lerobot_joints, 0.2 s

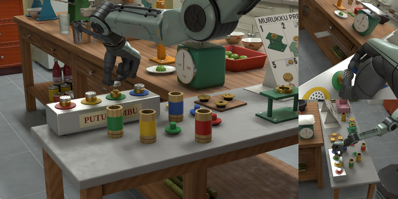R joints 4 41 50 -35 -73 88, 799 -160 113, 23 3 -97, 13 -99 0, 12, tips 22 34 129, 23 76 131, 8 53 76, -13 51 68. Torso joints 735. Camera -219 866 520, 62 -72 -30, -76 -65 -2
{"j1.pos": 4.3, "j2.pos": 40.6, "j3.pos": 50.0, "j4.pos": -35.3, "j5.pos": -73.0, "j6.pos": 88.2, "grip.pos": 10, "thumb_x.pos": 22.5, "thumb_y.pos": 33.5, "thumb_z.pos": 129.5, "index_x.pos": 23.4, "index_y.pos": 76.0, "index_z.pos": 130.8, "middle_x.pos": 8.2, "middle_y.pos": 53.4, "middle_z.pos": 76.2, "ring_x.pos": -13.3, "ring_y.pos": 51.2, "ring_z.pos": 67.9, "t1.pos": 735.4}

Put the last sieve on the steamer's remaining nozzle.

{"j1.pos": 4.2, "j2.pos": 41.0, "j3.pos": 48.2, "j4.pos": -35.6, "j5.pos": -71.8, "j6.pos": 89.3, "grip.pos": 0, "thumb_x.pos": 22.5, "thumb_y.pos": 40.0, "thumb_z.pos": 126.6, "index_x.pos": 24.4, "index_y.pos": 68.8, "index_z.pos": 127.6, "middle_x.pos": 8.2, "middle_y.pos": 53.2, "middle_z.pos": 77.0, "ring_x.pos": -13.3, "ring_y.pos": 50.9, "ring_z.pos": 68.3, "t1.pos": 735.4}
